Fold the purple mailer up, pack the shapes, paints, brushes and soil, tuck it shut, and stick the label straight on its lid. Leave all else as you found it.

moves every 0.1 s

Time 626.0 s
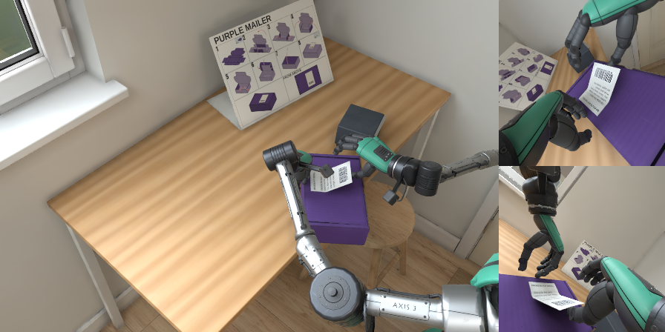C547 R564718460456579543444438555057t516507624i521579625m504579625r487579622l472582610e675710461 L535732450504600497459499409027t515472624i521434625m503428627r488433621l473431609e542693350

R519484535492501492500t496502500e520481516 L510504489m501505498
R518484532492500492500t498505501e518481514 L510501490m501505498
R514489523494500494500t501506501 L508502493
R506494511t501506500 L504504496
R501499503t502504500 L500497497
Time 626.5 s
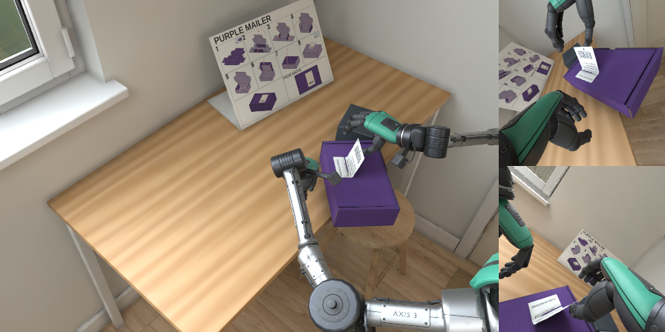C547 R570713472464586535439450561051t515514624i521579625m504579625r487579622l472582610e683703467 L539734446504600497459498409024t515472624i521434625m504433625r488433621l473431609e541695345

Rt501503500 L496483495
L491473488
L486472478
L481473470
L477474466
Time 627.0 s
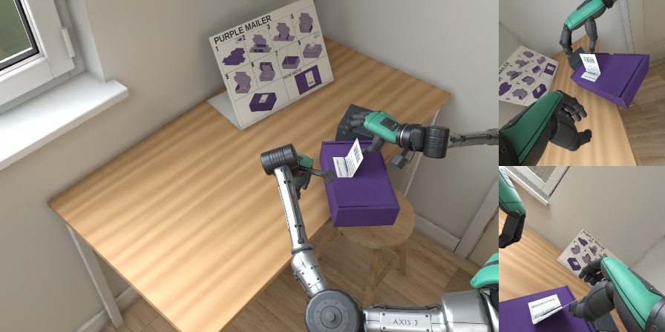C547 R570713472464586535439450561049t515515624i521579625m504579625r487579622l472582610e683703467 L532720436504600497459499409024t515472624i521434625m504433625r488433621l473431609e538691338

L476475464
L477475464
L483482473
Rt499500500 L492492487
hold
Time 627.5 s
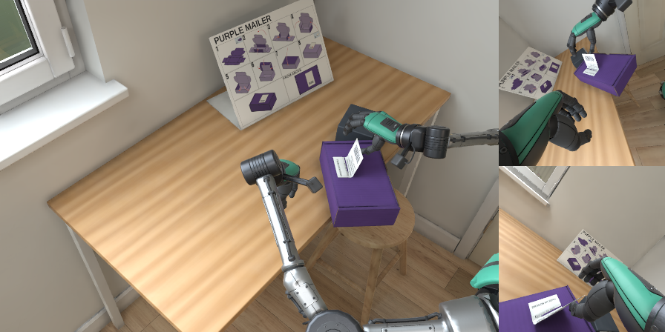C547 R570713472464586535439450561049t515515625i521579625m504579625r487579622l472582610e683703467 L523712423504600497459499409024t515472624i521434625m504434625r488433621l473431609e536687328

L500500501
hold
Rt500499500
L504500502501500500500
L515502513505498497500e501504498
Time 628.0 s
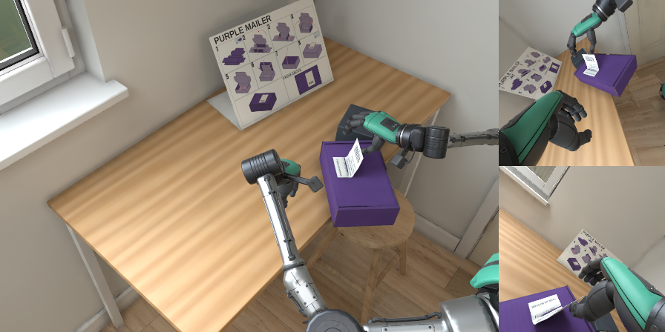C547 R570713472464586535439450561050t515515625i521579625m504579625r487579622l472582610e683703467 L524712424505600498459500409024t515472624i521434625m504434625r488433621l473431609e536687328

L527505524510496494500e502510498
L532506530512495493500e504515499
L533506530513495493500e506517501
L534506530513495493500e507517502
L534506530513495493500e507518503
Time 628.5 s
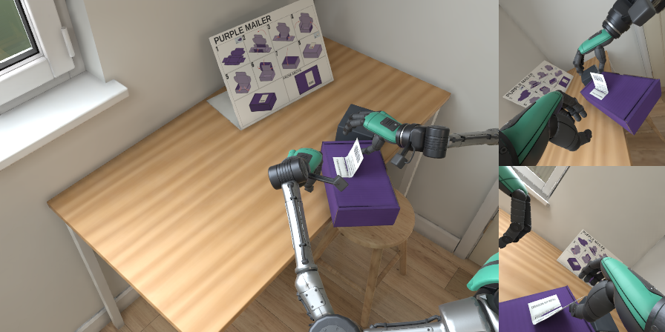C547 R570713472464586535439450561050t515514625i521579625m504579625r487579622l472582610e683703467 L542715440516597520469525408024t515472624i521434625m504434625r488433621l473431609e539694329

L533507530513496493500e508519505
L532507530513496493500
L532507529513495493500
L530508528512495494500
Rt501500499 L525510526510496495500
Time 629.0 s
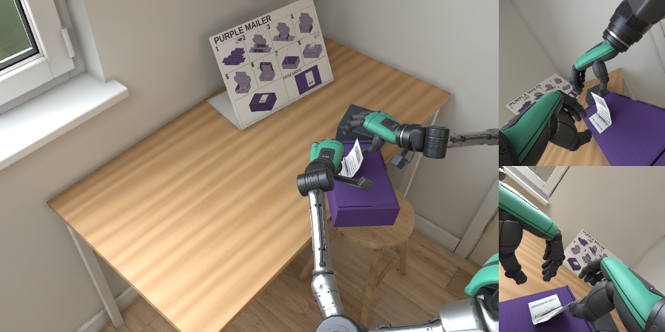C547 R570713472464586535439450561050t515514625i521579625m504579625r487579622l472582610e683703467 L559718457525587543480548414024t515472624i521434625m504434625r488433621l473431609e544704333

L518513523507497496500
L510517520504499498500
L505517517
L502515512501499500500
L501513506
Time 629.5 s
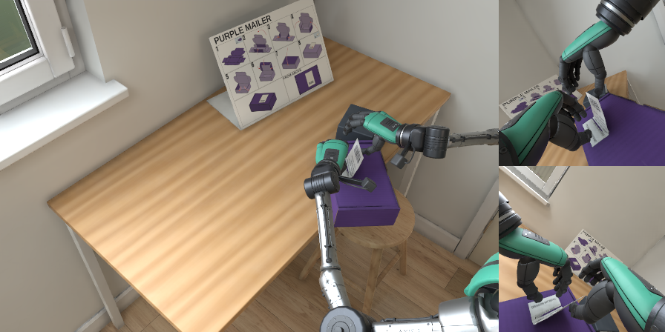C547 R570713472464586535439450561050t516514624i521579625m504579625r487579622l472582610e683703467 L563726466526584547483552416024t515472624i521434625m504434625r488433621l473431609e549710340

Rt499500501 L500511502
L500508501
L500508500
L500508500
hold
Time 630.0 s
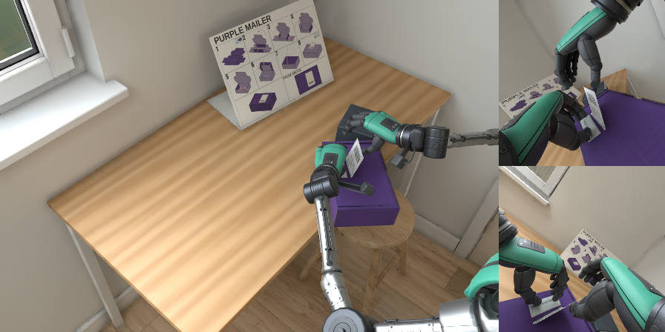C547 R570713472464586535439450561050t514514625i521579625m504579625r487579622l472582610e683703467 L563730466526584548484553417020t516469623i521434625m504434625r488433621l473431609e550712340

Rt501500500 L501505500t499505501
hold
Lt498507502
Lt499508502
Rt502500500 Lt498509502
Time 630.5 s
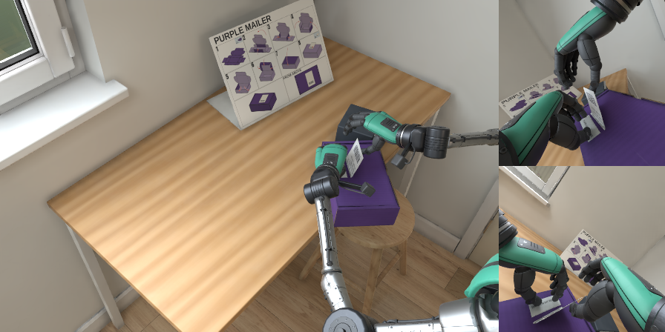C547 R570713472464586535439450561050t514514625i521579625m504579625r487579622l472582610e683703467 L563730466526584548484553417020t515468623i521434625m504434625r488433621l473431609e550712340

Lt499510502
R501500500500499500500 Lt498511502
R506503500501497502500 L501505501497500501500t498512502
R511507500503495503500 L501505502494500502500
R513508500504494504500t499500500 L501505503492499503500t498513502
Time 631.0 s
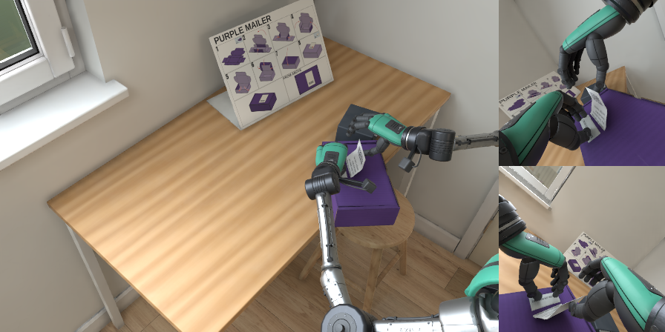C547 R573714471460584536437446556050t516515625i521579625m504579625r487579622l472582610e688703467 L563730467524587544483548414021t515469624i521434625m504434625r488433621l473431609e549710341

R512509499503493504500 L501506503491499503500t499514502e494489509
R511509500502494504500 L501507503489498504500
R509510500502495504500 L500507503488498505500t499514502
R508510500503495503500 L501508503487498505500
R508510500503495503500 L500508503487498505500t498514502
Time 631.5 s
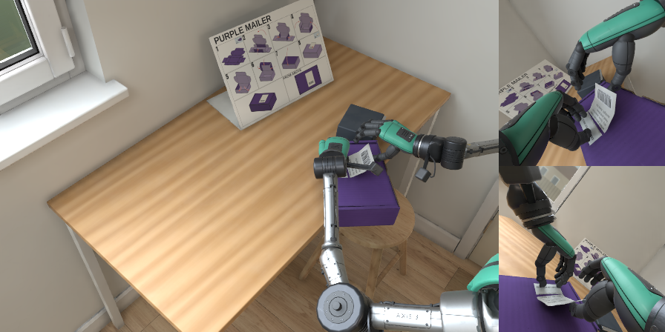C547 R578719471451580536436439547050t515515625i521579625m504579625r487579622l472582610e700703466 L564730468517594529483532407022t515471624i521434625m504434625r488433621l473431609e547704348

R507510500502495504500 L500509503487498505500t499514502
R506511499502495504500 L500510503487497505500t498515502
R505511500503495503500 L500511503487497505500
R504510500502495503500 L500511503488498504500
R502506500 L499511501493499503500t498514502
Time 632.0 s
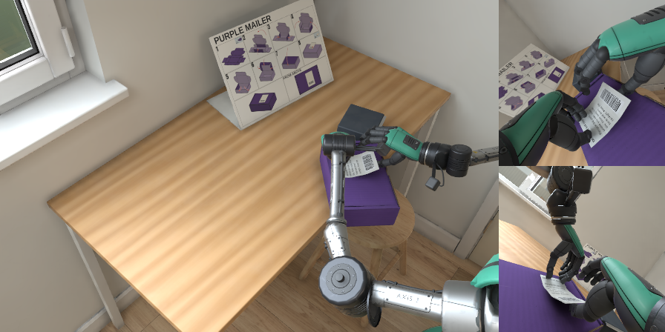C547 R582724470442574534436433538050t515515625i521579625m504579625r487579622l472582610e708703464 L564731470507599507485508402025t515474624i521434625m504434625r488433621l473431609e548698358

hold
hold
hold
Lt499512501
R499501501 L498510497499500500500
R498501501
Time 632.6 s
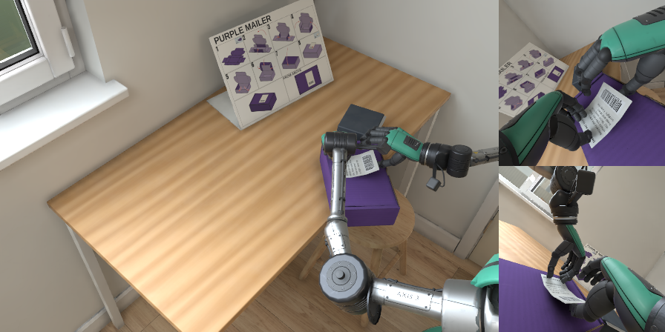C547 R582724470442574534436433538050t515515625i521579625m504579625r487579622l472582610e709703464 L564731470506600507485508402025t515474625i521434625m504434625r488433621l473431609e548697359

R498501501 Lt499512501
R499500501501500500500 L498510498t499511501
hold
hold
hold
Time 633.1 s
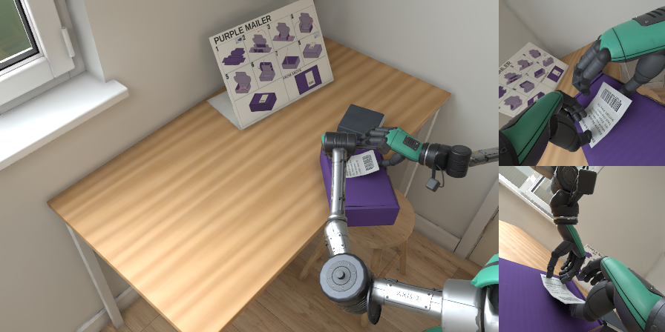C547 R581724471442574534437433538050t515515625i521579625m504579625r487579622l472582610e709703464 L564731470506600507485508401025t515474624i521434625m504434625r488433621l473431609e548697359

R502501500499499499500
R504501500
R505500501500498499500
R505500500500498499500 Lt498510502
R505500501500498499500
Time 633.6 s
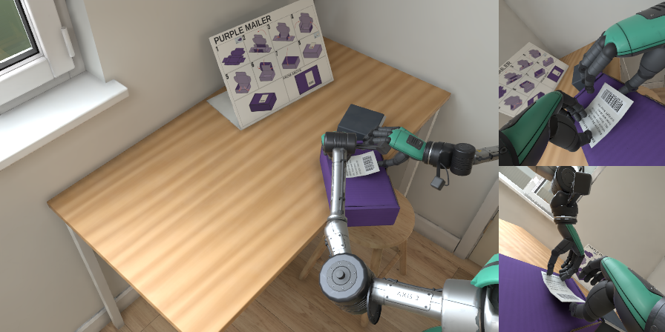C547 R584724470442575533435434536050t515515625i521579625m504579625r487579622l472582610e711701464 L564731470506600507485508401025t515474624i521434625m504434625r488433621l473431609e548697359

R504501500499498499500
R504501501499498499500 Lt498509501
R505501501500498499500
R505501500500498498500
R504501500
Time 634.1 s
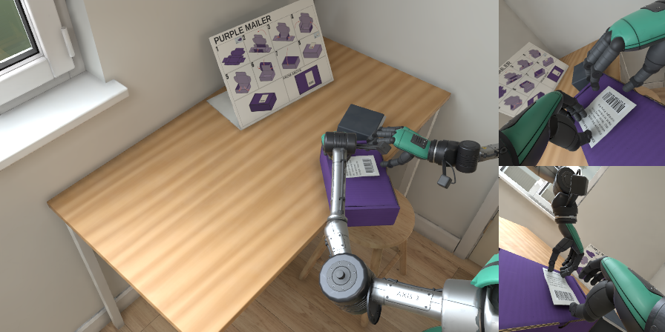C547 R587725470443576530432435534050t515515625i521579625m504579625r487579622l472582610e715698464 L564731470506600507485507401025t515473625i521434625m504434625r488433621l473431609e548697359

R502500501 Lt499509501
hold
hold
R501501500500498499500r501499500l500501500 Lt499508501
R511499499499493496500t500506500i500494500m500494500r501494500l500496500
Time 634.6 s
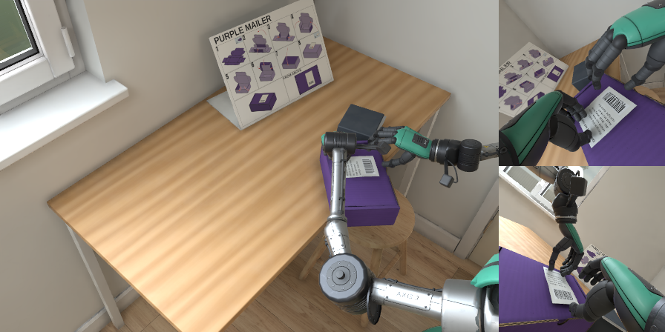C547 R588725470443577529430436533049t515515625i521579625m504579625r487579622l472582610e716697464 L564731470506600507485507401025t515473624i521434625m504434625r488433621l473431609e548697359

R522499498498487493500t500512500i500488500m500488500r500488500l500490500
R527504496497483491500t500512500i500488500m500488500r500488500
R527512495497482490500t500511500i500489500m500489500r500489500l500490499
R524520493497482490500t500504499i500498500m500499500r500495500l500492499 Lt499507502
R520525493497483491500t501514496i500493498m500496499r500497500l500493500
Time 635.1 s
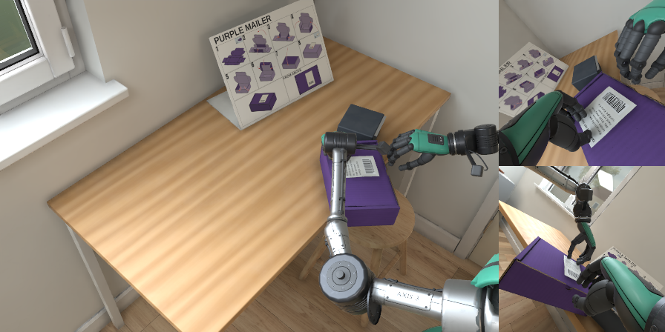C547 R602731466451587509414450511021t515529624i521565625m504566625r488564622l472567609e728681463 L564731469506600507485507401025t515473624i521434625m504434625r488433621l473431609e548697359

R512530495497485493500t500502500i500498500m500498500l500497500
R504533497497487494500t501507498i500495499m500496499r500499500 L498510499499500500500
R497527498498491495500t499494502i500503501m500500501 L498509499496500500500t499507501
R491517500t500501500i500499500m500499500 L498508500493500501500
R488510499500498498500t501511497i500494499m500497499 L499507500492500501500
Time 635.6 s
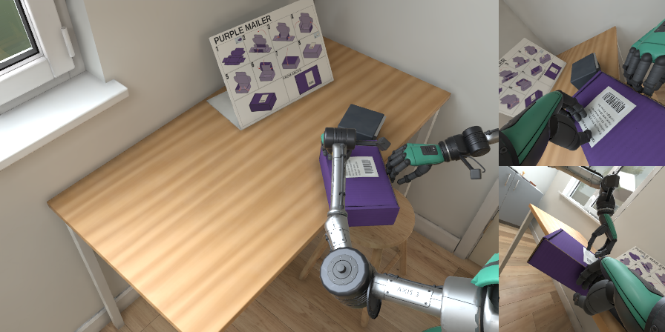C547 R602743465457590499410457499013t515533624i521562625m504560624r488563622l472565609e723678466 L564731470505600500484501401025t514473625i521434625m504434625r488433621l473431609e548696362

R487505499500499499500t500498501i500500501m500502501 L500506500494500501500
R486503499i500502501
R486503498t499492502m500506502 Lm500498501
R484502499m500506502 L499504499t502500499
R482501498m499507502e484504506 Lt503498499m500497501
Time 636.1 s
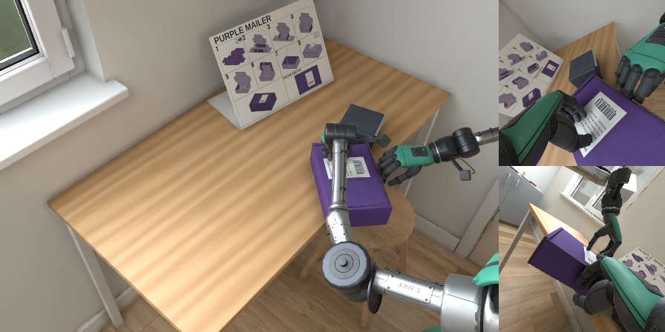C547 R596744464457590499410457498015t515532624i521562626m504560625r488563622l472565609e718682469 L563731469504600496484497401029t514479625i521434625m504435624r488433621l473431609e549694364

R481501498 Lt503496499
R481500498m499506501 L500504499t501495500m500497502
R480500499 L500504499m500497502
R480500499 Lt500497500
R480500499m500504501
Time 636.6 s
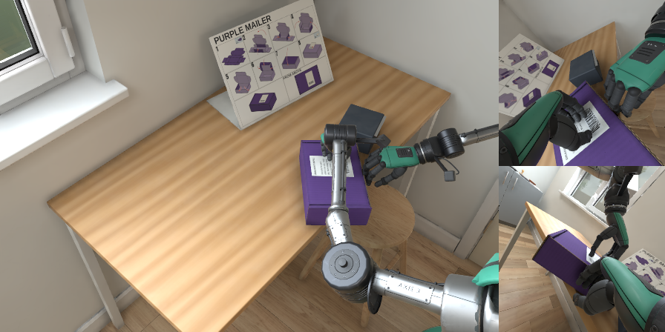C547 R586744464458591499409458498016t515532624i521562626m504563625r488563622l472565609e709685471 L563732469504600497485498401024t515473625i521434625m504435625r488433621l473431609e549694364

R481500499 L500505499m500496502
R480500500
R480500499m500503501
R485500500
R493500500m500502500 Lm500496502
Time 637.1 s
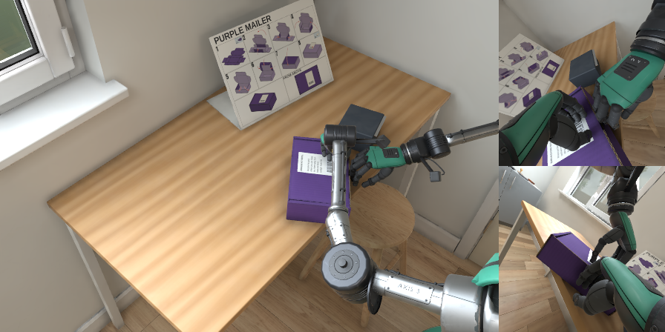C547 R578744463458591499409458498016t515532624i521562626m504563626r488563622l472565609e701687472 L563732469504600497485498401024t515473625i521434625m504434625r488433621l473431609e549695364

Lm500495502
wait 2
L501505499m501495503
Rm500503501 L500506499500500500500
L500507499501499500500
L500508499502499500500
L498503500m500494503
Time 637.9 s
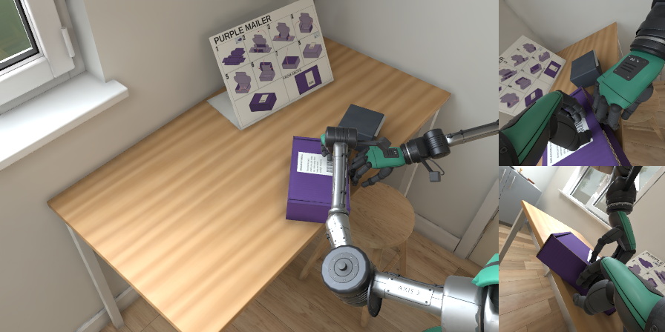C547 R578744463457591499410457498016t515532624i521562626m504563625r488563622l472565609e701688472 L563732470504600500486501401024t515473625i521434625m504435625r488433621l473431609e549695362

Rm500502501 L494496502
L486493504
Rm500500501 L478493505
Rm500499500 L475497505m500503498
L477501504m500504498
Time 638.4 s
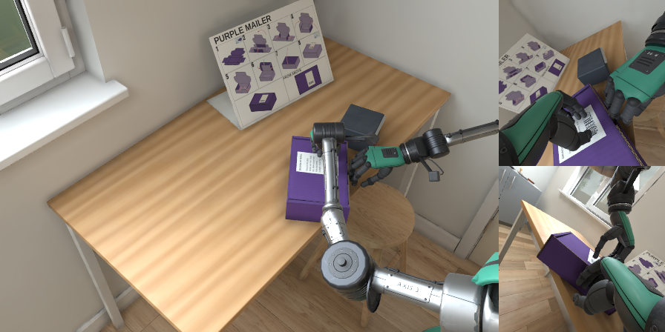C547 R577744463458591499409458498017t515532624i521562626m504564626r488563622l472565609e701688472 L555730471504600499485500401026t515473625i521434625m504430627r488433621l473431609e549693364

Rm500498499 L484505503
L492506501
L498507500
L499507499500500501500m499501500
L499508499
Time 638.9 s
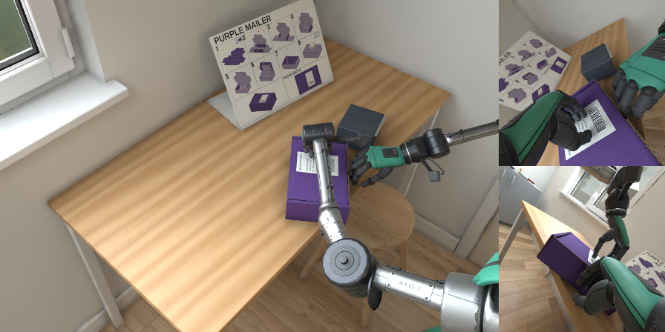C547 R578744463458591499409458498016t515532624i521562626m504562626r488563622l472565609e701688472 L551732472504600500485501401024t515473625i521434625m505433625r488433621l473431609e550693365

hold
hold
L499495497
L499483492500499500500
R496500500500501500500 L498474484503497500500
